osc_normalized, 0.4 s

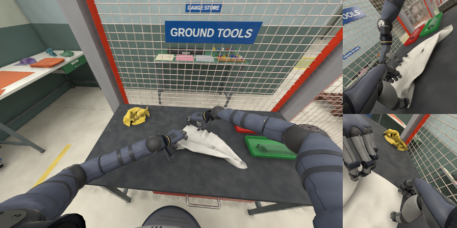R 630 -102 868, 2 2 -100, 57 82 3, 56, tips 15 11 125, 21 83 125, 4 82 125, -13 83 122, -27 85 109. L 493 -18 880, 25 -24 -94, -68 65 -34, 56, tips 15 -11 125, 21 -82 126, 4 -82 126, -12 -82 122, -28 -85 109. Base. Head 5 45. Camera 131 7 1478, 70 6 -71, 9 -100 0

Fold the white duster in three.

[0.001, 0.000, -0.022, 0.000, 0.000, 0.000, -0.16, 0.008, 0.007, 0.004, 0.000, 0.000, 0.000, 0.000, 0.000, 0.000, 0.000, 0.000, 0.000, 0.000, 0.000, 0.000, -0.002, -0.001, -0.024, 0.000, 0.000, 0.000, -0.17, 0.000, 0.000, 0.000, 0.000, 0.000, 0.000, 0.000, 0.000, 0.000, 0.000, 0.000, 0.000, 0.000, 0.000, 0.000, 0.000, 0.000, 0.000, 0.000, 0.000]
